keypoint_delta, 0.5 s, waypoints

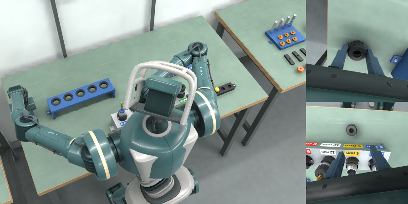R 29 1354 851, 0 100 -1, -73 -1 -68, 58. L -543 1488 906, 0 100 -1, 90 0 45, 41. Base. Camera 2307, 5 82 57, 100 -6 0

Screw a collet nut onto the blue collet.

R529596488486500512514500487 L500500500491500496509500505 B500500500
